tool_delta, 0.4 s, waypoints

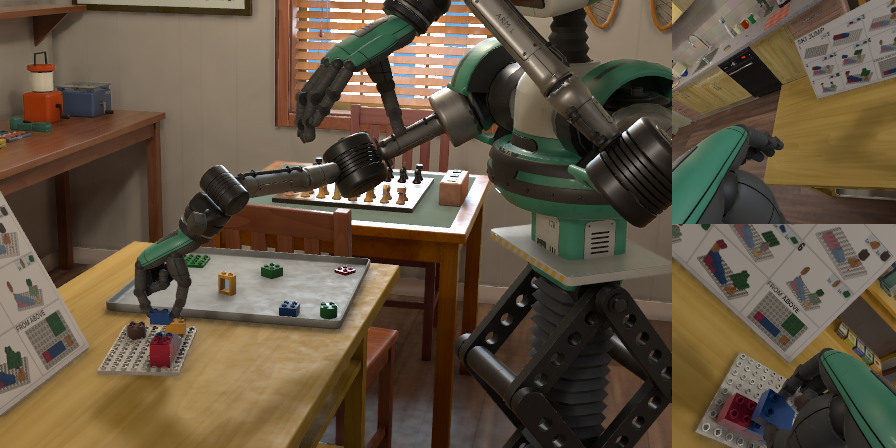R -267 549 1488, 2 100 1, -99 2 12, 15, tips 16 25 124, 17 66 125, 6 45 62, -10 42 56, -22 42 51. L 23 197 1166, 0 100 0, 96 0 28, 96, tips 15 12 123, 21 -106 124, 4 -106 125, -13 -107 122, -28 -104 102. Base. Camera 637, 0 26 97, 100 -2 0

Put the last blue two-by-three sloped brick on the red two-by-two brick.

R525498509500500490485t502522493i502478492m500499501r500500500l501499501 L500500500 B500500500
